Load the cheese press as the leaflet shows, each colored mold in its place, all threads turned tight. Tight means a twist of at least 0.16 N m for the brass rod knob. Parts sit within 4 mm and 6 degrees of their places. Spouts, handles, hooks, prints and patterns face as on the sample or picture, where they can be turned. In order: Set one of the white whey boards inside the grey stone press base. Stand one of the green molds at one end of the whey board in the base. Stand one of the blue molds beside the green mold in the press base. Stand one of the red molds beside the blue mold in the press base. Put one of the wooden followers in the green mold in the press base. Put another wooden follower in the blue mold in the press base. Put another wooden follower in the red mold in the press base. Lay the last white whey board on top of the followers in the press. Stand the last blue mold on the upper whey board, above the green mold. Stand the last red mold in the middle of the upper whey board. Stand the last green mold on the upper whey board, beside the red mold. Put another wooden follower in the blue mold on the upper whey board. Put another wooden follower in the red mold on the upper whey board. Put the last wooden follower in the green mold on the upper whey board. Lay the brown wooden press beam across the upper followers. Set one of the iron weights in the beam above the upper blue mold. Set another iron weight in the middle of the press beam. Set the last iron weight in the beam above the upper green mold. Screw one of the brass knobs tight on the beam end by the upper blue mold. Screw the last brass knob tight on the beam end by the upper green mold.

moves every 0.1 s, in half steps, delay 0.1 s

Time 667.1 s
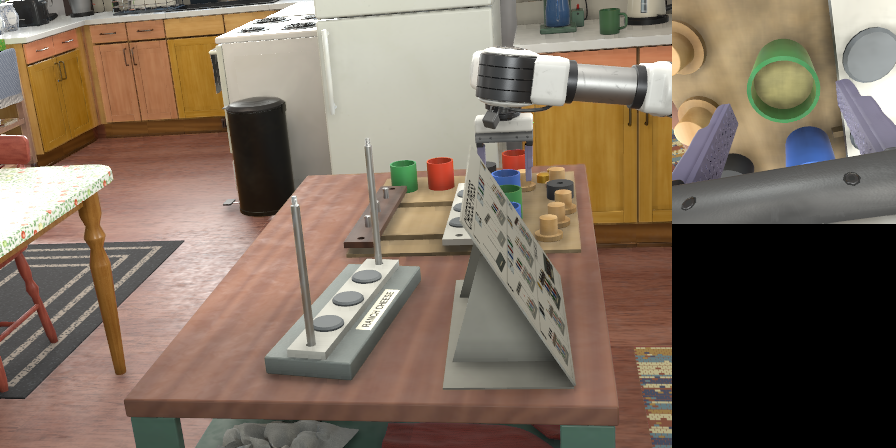C518 R574636711501600500403501522078e560567622

hold
R499510498
R499522496
R499538496
R499544498
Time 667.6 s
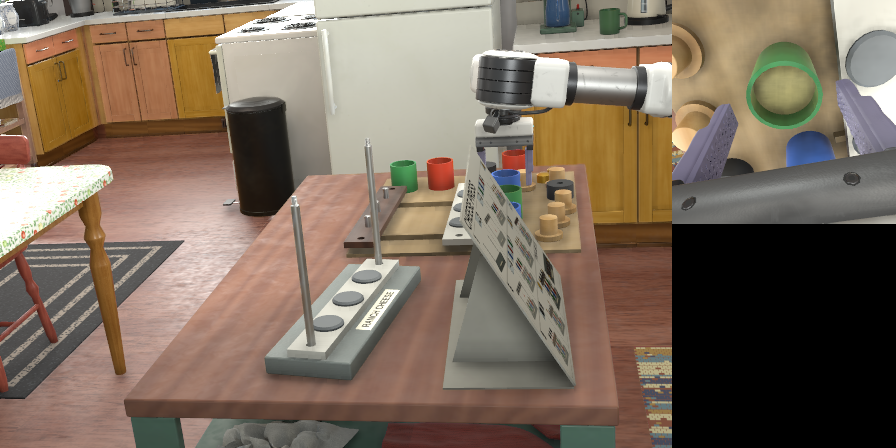C518 R574639710501600500403501522078e560568622

R500540500
R501528502
R500514500
hold
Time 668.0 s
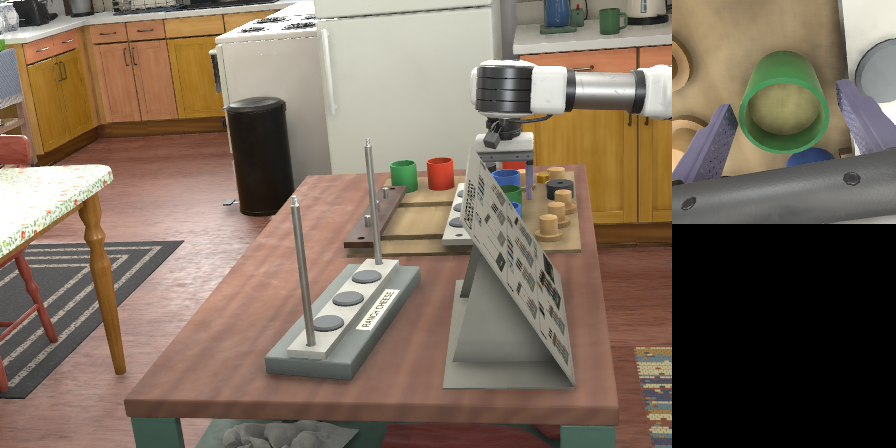C518 R574646711501600500403501522078e560571623

R500500500
hold
hold
R500500500500500500480
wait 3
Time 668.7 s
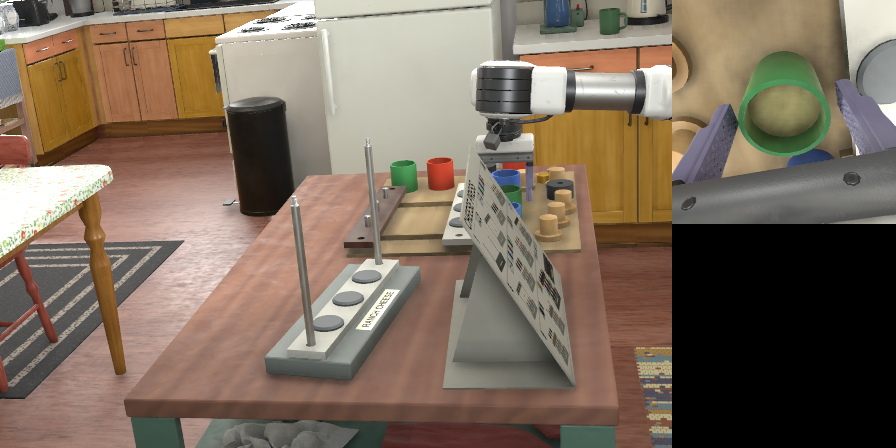C518 R574647710501600500403501522071e560572623

hold
hold
R500500500500500500496
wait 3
R500494500
R500482500
R499460498
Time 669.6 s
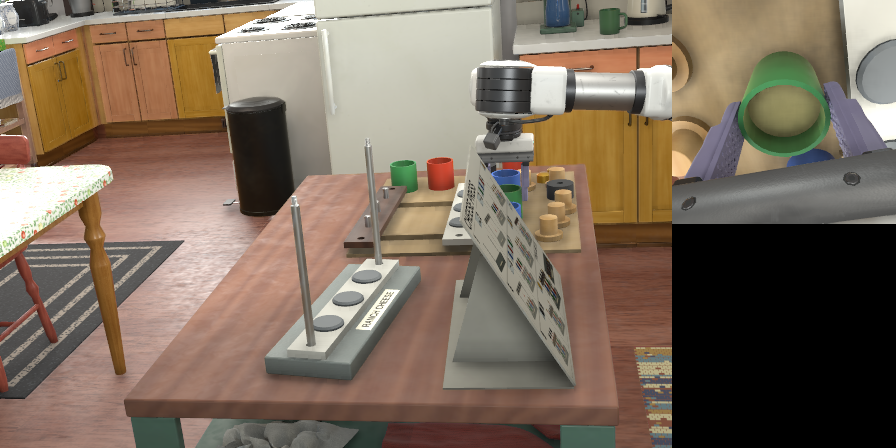C518 R574646710501600500403501522061e560572623

R496438495
R487414483
R476398465
R462392444
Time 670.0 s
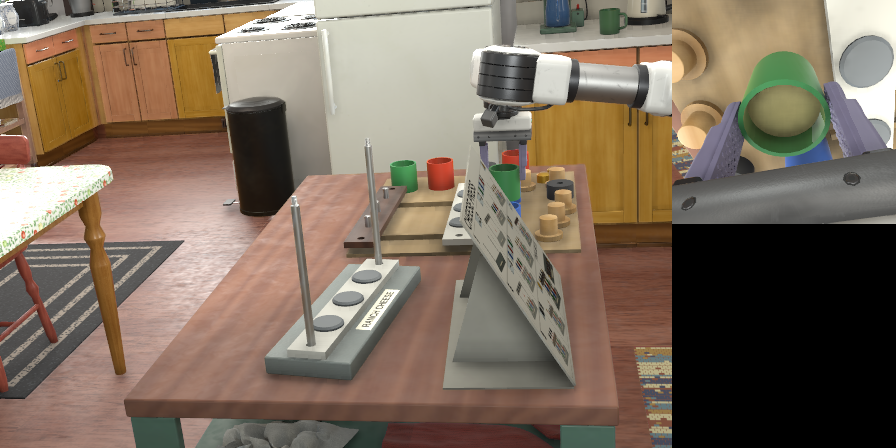C518 R572633708500600500403501522061e561566620

R451398428
R442410416
R435422408499498498500
R430432401
